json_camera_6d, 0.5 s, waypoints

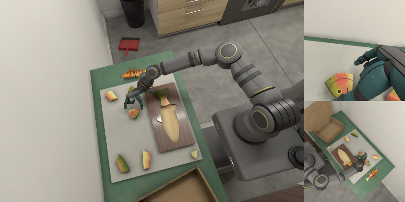R -94 34 842, 1 88 48, -100 -3 8, 49, tips 13 -3 104, 13 81 105, 6 36 62. Base. Camera 838, -7 -39 -92
{"arm": {"position": [-0.094, 0.034, 0.842], "rotation": [-0.080, 0.477, -0.875, -0.997, -0.028, 0.076], "gripper": 0.049, "thumb": [0.013, -0.003, 0.104], "index": [0.013, 0.081, 0.105], "middle": [0.006, 0.036, 0.062]}, "base": [0.000, 0.000, 0.000]}

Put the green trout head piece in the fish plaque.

{"arm": {"position": [-0.094, 0.044, 0.849], "rotation": [-0.081, 0.478, -0.875, -0.997, -0.030, 0.076], "gripper": 0.045, "thumb": [0.013, 0.002, 0.105], "index": [0.013, 0.077, 0.106], "middle": [0.006, 0.036, 0.062]}, "base": [0.000, 0.000, 0.000]}
